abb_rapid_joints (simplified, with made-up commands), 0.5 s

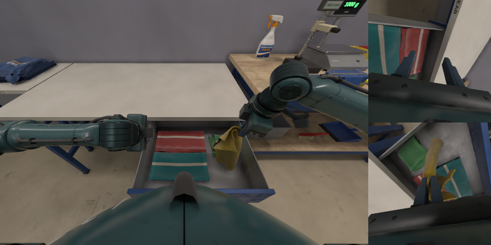R joints 74 57 -65 130 81 -98 -3, 383 -201 930, 19 5 -98, -94 31 -16, 7. L joints 74 48 -88 139 34 -91 -1, 419 146 888, 66 -1 -75, 75 -1 66, 57. Torso joints 327. Base. Head 0 46. Camera 110 0 1256, 70 0 -72, 0 -100 0
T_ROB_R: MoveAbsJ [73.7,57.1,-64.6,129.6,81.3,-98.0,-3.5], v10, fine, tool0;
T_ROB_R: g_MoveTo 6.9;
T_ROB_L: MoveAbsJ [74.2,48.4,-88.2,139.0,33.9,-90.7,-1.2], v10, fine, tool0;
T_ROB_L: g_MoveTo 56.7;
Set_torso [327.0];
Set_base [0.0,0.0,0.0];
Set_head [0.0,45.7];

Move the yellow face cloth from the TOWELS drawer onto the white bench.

T_ROB_R: MoveAbsJ [76.8,60.2,-60.3,133.4,79.7,-94.4,-18.7], v100, fine, tool0;
T_ROB_R: g_MoveTo 4.5;
Set_base [0.0,-0.1,0.0];
Set_head [-0.1,45.8];
